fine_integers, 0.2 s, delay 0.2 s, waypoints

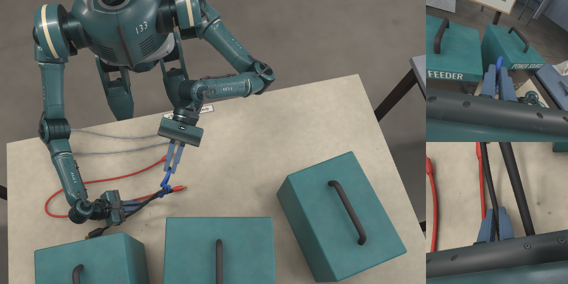R 574 -86 16, -9 70 -71, 99 13 0, 8. L 586 77 391, 84 -46 -27, -43 -89 17, 7. Base. Camera 892 144 1323, -35 6 -93, 20 98 -2
57430,-8609,1555,-16270,-18544,-6750,819,58563,7725,39073,22016,-3626,15887,724,0,0,0

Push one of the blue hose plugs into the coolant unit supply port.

57427,-8594,1465,-16350,-18532,-6800,32,58694,8652,46050,21699,-3435,16163,0,-52,-17,-3
